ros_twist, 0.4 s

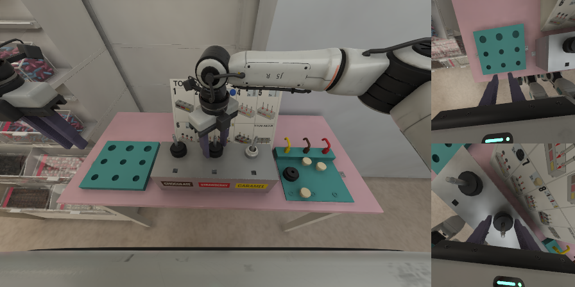R 429 3 127, 0 0 -100, 64 -76 0, 63. L 385 384 207, 0 0 -100, -3 -100 0, 28. Base. Head 0 52. Camera 145 0 515, 61 0 -79, 0 -100 0

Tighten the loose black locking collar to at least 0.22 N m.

right_twist: {linear: {x: 0.000, y: 0.000, z: 0.000}, angular: {x: 0.00, y: 0.00, z: 0.01}}
right_gripper: {position: 0.044}
left_twist: {linear: {x: 0.000, y: 0.000, z: 0.000}, angular: {x: 0.00, y: 0.00, z: 0.00}}
left_gripper: {position: 0.028}
cmd_vel: {linear: {x: 0.000, y: 0.000}, angular: {z: 0.000}}
head: {pan: 0.00, tilt: 0.00}
